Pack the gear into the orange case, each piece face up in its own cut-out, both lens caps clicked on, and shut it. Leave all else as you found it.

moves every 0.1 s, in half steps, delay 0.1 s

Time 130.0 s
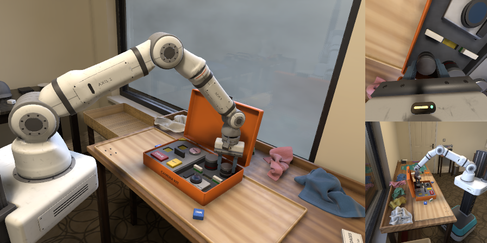C523 R551646476500600499404500527047e488526449

R500508500
R500508500
R499508499
hold
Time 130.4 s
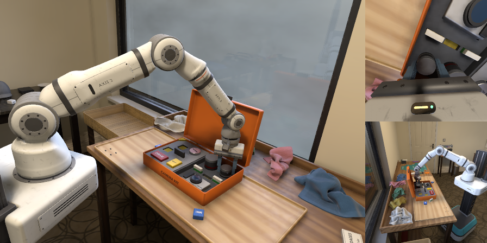C523 R551647476500600499404500527047e488527449

hold
hold
R500500500500500500510
R500500500500500500507
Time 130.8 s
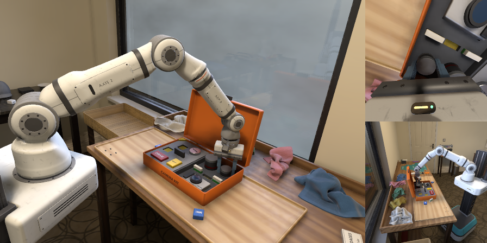C523 R551648476500600499404500527047e488527449

hold
hold
hold
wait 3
R500488500
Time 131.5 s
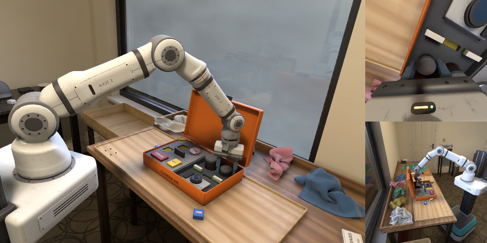C523 R551648476500600499404500527054e488527449

R499474499
R497448494
R492428485
R476436458500498500500
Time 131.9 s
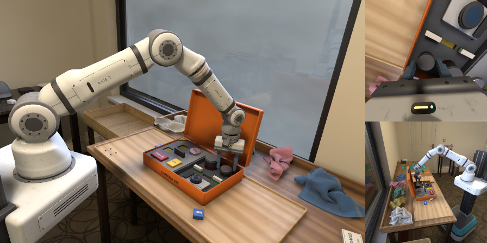C523 R551641475500600500404500527054e487523448

R459460429500496500496
R447482407500494500500
R439494395500494500500
R435498391499494501500
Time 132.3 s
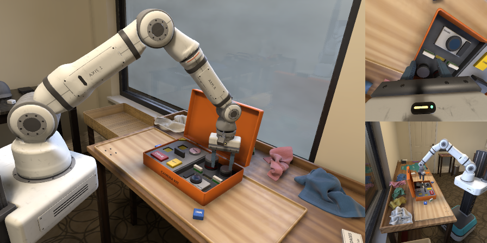C523 R541633459500600500403500524054e481510440

R435498388499494501500
R436500389500494500500
R438502393500494500500
R449510411499494501500
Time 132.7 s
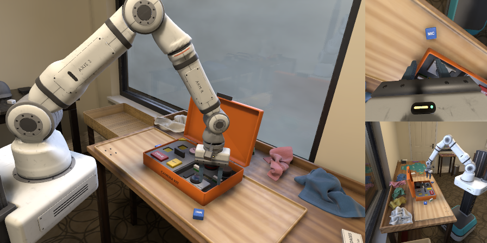C523 R528633435500600500402500520050e476500427

R462524435
R479546464499498501500
R491560486
R498550496
